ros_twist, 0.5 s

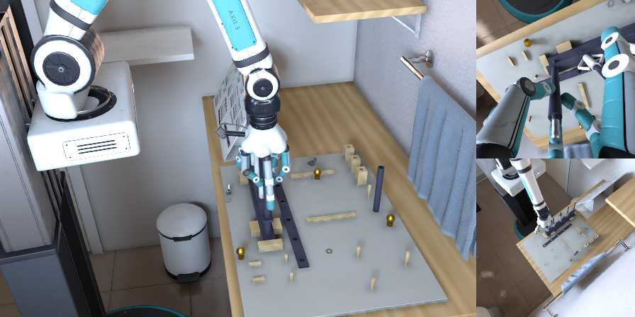R 432 -65 939, 1 0 -100, 99 16 1, 15, tips 0 -15 146, 92 -30 144, 9 12 147, -9 13 146, -89 -29 145. Camera 199 -989 1635, 15 82 -55, 97 -22 -6

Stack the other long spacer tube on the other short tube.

twist: {linear: {x: 0.008, y: -0.007, z: 0.196}, angular: {x: 0.00, y: 0.01, z: 0.00}}
gripper: {position: 0.031}
thumb: {thumb_x: 0.000, thumb_y: -0.019, thumb_z: 0.001}
index: {index_x: 0.033, index_y: -0.011, index_z: -0.023}
middle: {middle_x: 0.012, middle_y: 0.016, middle_z: 0.000}
ring: {ring_x: -0.009, ring_y: 0.011, ring_z: 0.001}
little: {little_x: -0.040, little_y: -0.013, little_z: -0.026}
